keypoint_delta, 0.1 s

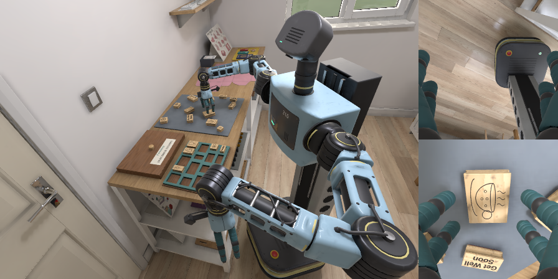R -96 710 1171, 0 100 -1, 36 -1 -93, 64, tips 18 -40 131, 19 40 131, -19 40 131, -19 -40 131. L -33 596 296, 0 100 0, -22 0 98, 112, tips 19 66 131, 19 -66 131, -19 -66 131, -19 66 131. Base. Camera 777, -8 64 77, 99 12 0

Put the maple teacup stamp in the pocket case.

R500503500502500496498500505t500500500i500500500m500501500r500500500 L500500500500500500500500500 B500500500
